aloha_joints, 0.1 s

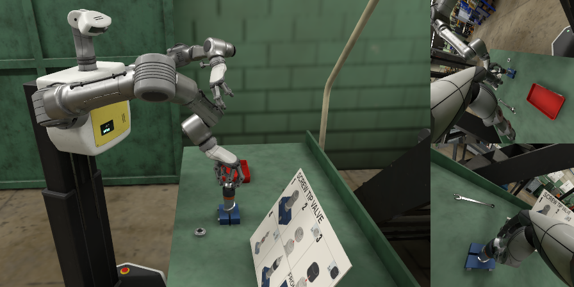R joints 107 30 -109 105 -120 61 -68, 565 16 144, 0 0 -100, 100 1 0, 32, tips 15 26 134, 26 74 135, 7 75 135, -11 47 60. L joints 3 93 11 119 -65 65 110, 449 349 336, 44 12 -89, -3 99 12, 104, tips 9 10 133, 26 -112 135, 6 -113 135, -11 -44 71. Torso joints 802. Base. Camera 915 -1043 784, -32 86 -40, 94 34 -2
[0.053, 1.628, 0.186, 2.077, -1.139, 1.131, 1.922, 1.00, 0.009, 0.010, 0.133, 0.026, -0.112, 0.135, 0.006, -0.113, 0.135, -0.011, -0.044, 0.071, 1.870, 0.520, -1.896, 1.838, -2.100, 1.062, -1.195, 0.31, 0.015, 0.026, 0.134, 0.026, 0.074, 0.135, 0.007, 0.075, 0.135, -0.011, 0.047, 0.060, 0.802, 0.000, 0.000, 0.000]

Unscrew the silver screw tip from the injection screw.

[0.054, 1.629, 0.185, 2.077, -1.139, 1.131, 1.922, 1.00, 0.009, 0.010, 0.133, 0.026, -0.112, 0.135, 0.006, -0.113, 0.135, -0.011, -0.044, 0.071, 1.870, 0.521, -1.896, 1.839, -2.100, 1.061, -1.194, 0.18, 0.015, 0.026, 0.133, 0.025, 0.074, 0.135, 0.006, 0.075, 0.135, -0.011, 0.046, 0.061, 0.802, 0.000, 0.000, 0.000]
